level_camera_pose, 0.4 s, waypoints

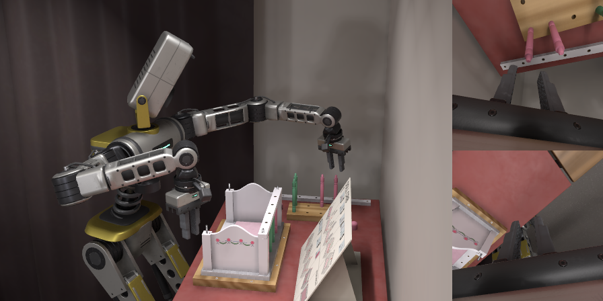R -113 669 1326, 0 100 1, -68 1 -73, 21. L 384 764 2008, 16 97 18, -74 0 67, 32. Base. Camera 951, -1 32 95, 100 3 0
R472667582500600501432501427021 L596691752516597518426500567032 B500500500

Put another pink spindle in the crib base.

L596711751516597518426500567032
